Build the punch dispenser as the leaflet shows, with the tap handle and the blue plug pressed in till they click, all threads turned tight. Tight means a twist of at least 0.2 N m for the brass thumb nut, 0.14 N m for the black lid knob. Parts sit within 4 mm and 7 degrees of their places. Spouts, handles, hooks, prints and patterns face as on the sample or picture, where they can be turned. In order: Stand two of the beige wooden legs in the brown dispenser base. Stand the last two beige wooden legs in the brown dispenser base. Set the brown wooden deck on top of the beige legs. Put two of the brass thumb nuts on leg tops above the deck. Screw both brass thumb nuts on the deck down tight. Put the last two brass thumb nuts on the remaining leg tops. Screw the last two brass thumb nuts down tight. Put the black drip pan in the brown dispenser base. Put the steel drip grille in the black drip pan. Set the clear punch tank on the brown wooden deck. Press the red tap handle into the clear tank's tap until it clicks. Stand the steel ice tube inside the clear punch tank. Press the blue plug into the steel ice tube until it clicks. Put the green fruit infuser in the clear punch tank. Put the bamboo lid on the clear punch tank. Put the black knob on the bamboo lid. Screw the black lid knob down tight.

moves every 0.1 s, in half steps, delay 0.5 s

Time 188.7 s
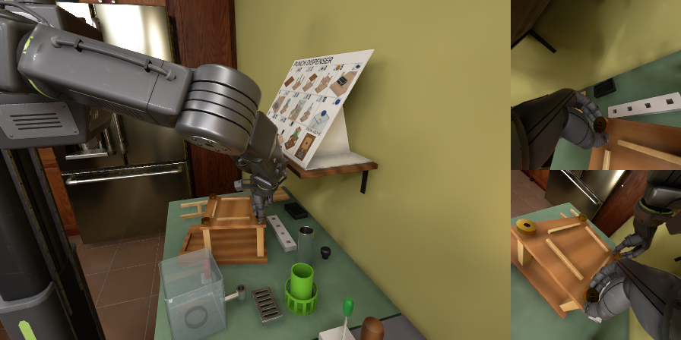C520 R501595411501600491482509598023t512521605i520556605m506557606r492534556l482532550e488509333 L500595450494600494430491429022t512478605i520444605m505444605r492466555l482468550e440516487

R496498499500564500500t501517495r500500498l500500498 L498498498498622498500t502482494r500500498
R496498499502566500500r500500498l500500498 L496498497498618498500r500500498l500500498
R498498500502566500500 L497498495498606500500
R500498500502568500500r500500498l500500498 L497498495500588500500i499510497r500500498l500500498e514452503
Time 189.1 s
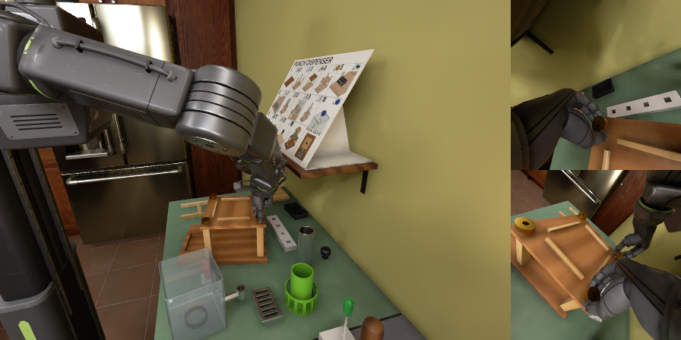C520 R501596411502600491486509599019t513524604i520555604m505556605r492534553l483532548e488508333 L500595450493600494425491434019t512476604i520444605m505444605r492466553l482467548e440515488

R502498498502572498500 L499498496500572500500
R500498498500582498500r499500498l500501499 L498498498500560498500e520466490
R501498496500596498500 L498498498498554500500t503482494r500499498l500499499e516478489
R501498496500610498500 L496498497500550500500e512488490
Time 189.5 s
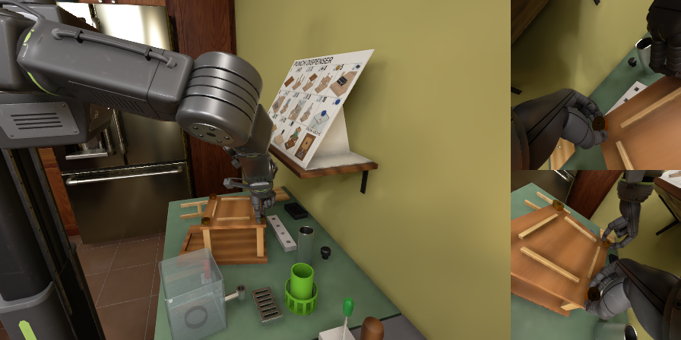C520 R501596411498600491520510597019t512524604i520555604m505556605r492534551l483533546e488506332 L500595450491600500401491493019t512476604i519444605m505445605r492466551l483467546e435510495

R500498498500614498500r500501499l500501499e484548540 L499498496500546498500e508498491
R498498498500586498500 L499498496500534498500
R498498498500550498500
Lr499499499l500499499
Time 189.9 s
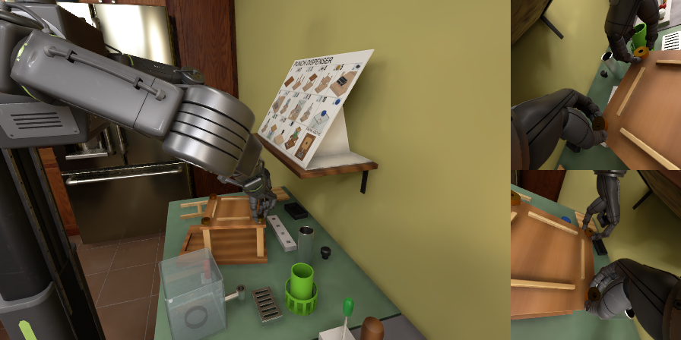C520 R501596411494600493557509581019t512524604i520554604m505556605r492534549l482533544e485516328 L500595450492600504408491538019t512476604i520445605m505445605r492466549l483467544e438503495

hold
hold
Rr500501499
Rt501509497i499497499m500495498r500501500 L496498497t500490498i500505499m500503499
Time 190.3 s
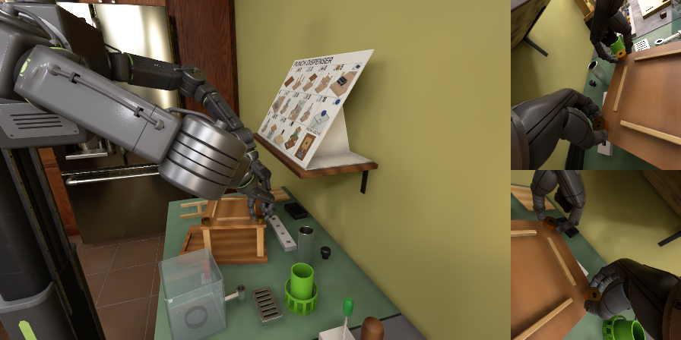C520 R501596411492600497593509535019t512524604i520554604m505557605r492535548l482535543e482524332 L500595450493600505421491561019t513476604i520445605m505445605r492465548l482466544e439501494

R498498500500498500500t500499500i500499500m500499500r500499500 L498498498t500499500i500501500m500501500
Ri500501500m500501500r500499500 L498498500t500501500i500499500m500499500e491516504
Rt500499500i500502500m500502500 Lt500501500i500498500m500498500e489520506
R496492497500494500500t500499500i500503500m500503500 L496492499500494500500t500501500i500497500m500497500
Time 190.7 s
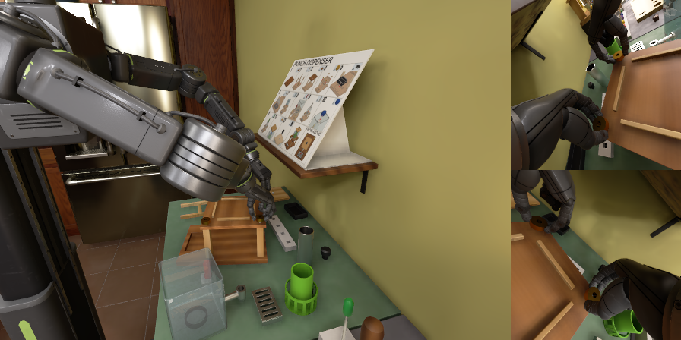C520 R501596411492600498596508527019t512524604i520555604m505557605r492535548l482535543e481525333 L500595450493600505423491564019t513476604i520445605m505446605r491465547l482465543e439502494

R496478497500480500500t500498500i500503500m500503500 L494480497500480500500t500502500i500497500m500497500e488504512
R498474498500454500500t500492500i500507500m500506500r500500502l500500502 L494474497500462500500t500508500i500493500m500493500r500500502l500501502e481508517
R498480498500418500500r500499505l500499502 L496480497500442500500t500507500m500493500r500501503l500501505
R496490499500392500500t501494500r500499504l500498505e520440469 L498490498500422500500r501503504l500501503
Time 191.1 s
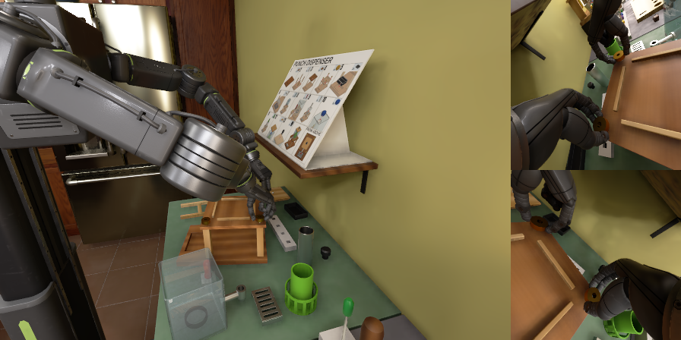C520 R501596411492600498596508527022t512522604i520556605m505558605r492534547l482535543e481525333 L501595450493600506423491564022t513479605i520444605m505445605r491465547l482465543e438502495

R496494499500380500500i500502501m501501500l500499503e526428483 L500496500500400498500r500501505
R496496499502380500500r500500502 L502496502500384498500l501501503
R498498498502386502500l500500501 L501496504501372496500
R500496498502396500500r500500502l500500501 L500496502501374496500r500500502e522542459
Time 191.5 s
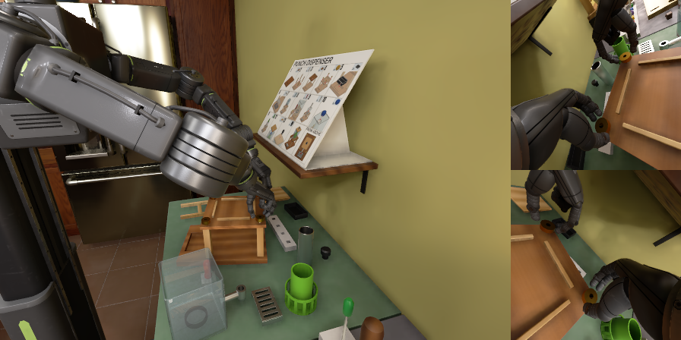C520 R501593411492600496590509543031t512518604i520561605m505563605r492534548l482535544e482522331 L500593450492600505416491553031t513483605i520438605m505439605r491465548l482466544e436503497

R506494499502408498500r500500502e514462533 L498498502500382498500r500500502
R506494501502416498500l501500501 L498498500502394498500l500500501e545510447
R500494502504438501500r500500502l501500501 L496500499502424500500
Rl500500501 L496498497502458500500
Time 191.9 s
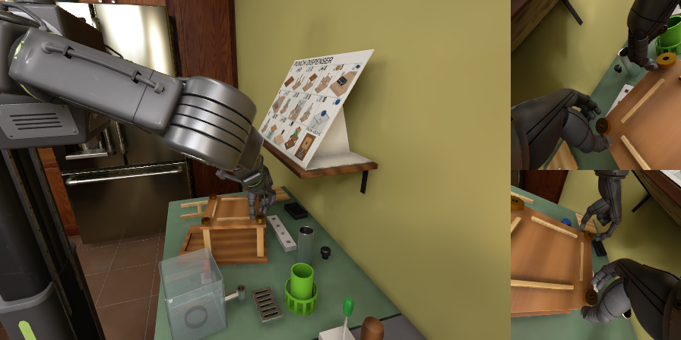C520 R500593411496600491544510589038t513514604i520564606m505565605r492533552l482533547e486512327 L500592450490599500401490500038t513486605i520436605m505436605r491466553l482467547e432512498

R496498499502484500500l500500501
R496498501l500500501
hold
hold
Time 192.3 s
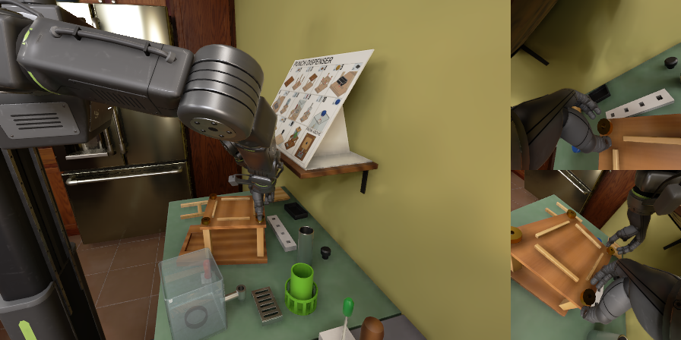C520 R501592411501599490492510599038t513514604i520564606m506565605r492533554l482533548e489504332 L500592450493600494422491438038t513486605i520436605m505436605r491466555l482468549e435518491

hold
R498514500t500502500i500497500m500499500 L498514498t500498500i500502500m500501500e512492490
R498528500t500507500i500492500m500493500 L498528498t500492500i500507500m500507500e517490485
Rt500512500i500488500m500488500 L498524500t500488500i500512500m500512500e515492487
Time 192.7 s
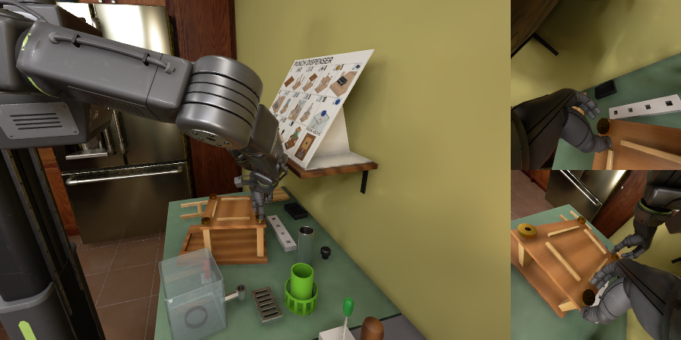C520 R501592411502600491481509598038t513514604i520564606m506565605r492533555l482533549e488506332 L500592450494600493430491429038t513486605i520436605m505436605r491466555l482468550e438518488

Rt500511500i500494500 Lt500496500i500504500m500504500
Rt500503500i500495499m500495500 Lt500493498i499503499m500503499r500500499
R496498499500506500500t500503499i500497499m500499499 L496498499500508500500t501488496i499504498m500503498r500500497l500499498
R498500498500524500500t501510497i499493498m499496498r500501498l500500499 L498498498500542500500t501481494i499509498m499508497l501500498
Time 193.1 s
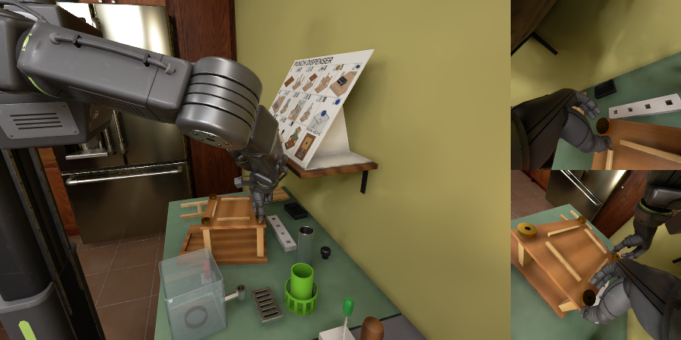C520 R501593411502600491481509598036t513515604i520563606m506564605r492533556l482533550e488507332 L500593450494600494430491429037t513486605i520436605m505436605r491466555l482468550e438518488

R500500498500546500500t502519494i499491497m499493496r500500497l500500498 L500498498500582500500t501484495i499509498
R498500500500560500500t502519494i498490497m499491497l501500498e507472503 L500498498500612500500t501484495i499510497m500508497r500500498l501499498
R496498501500566500500t503519494m500491497r500500498l501500498e498502487 L498498500500622500500t501486496i499508498m500507498r500500498l501500498
R496498501502566500500i498490497r500500498l501501498 L496498499500616498500t501484496i499509498r500500498
